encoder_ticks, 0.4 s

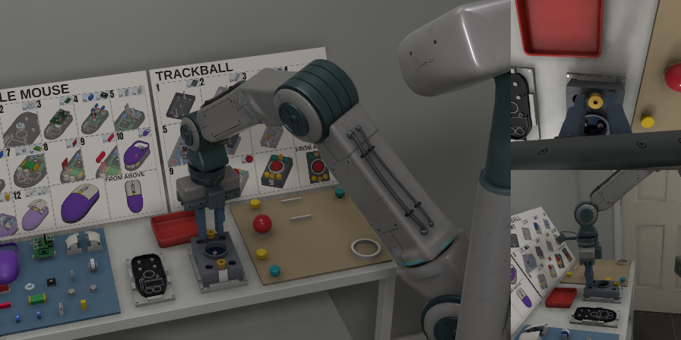R joints -27 37 -22 93 16 53 10, 597 113 880, 0 0 -100, -17 -98 0, 24. Torso joints 452. Camera -543 784 1857, 70 -47 -54, -57 -82 -2
1739,2469,1801,3105,2230,2653,2160,24,452

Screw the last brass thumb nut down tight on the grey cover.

1841,2452,1949,3105,2119,2641,1616,24,452
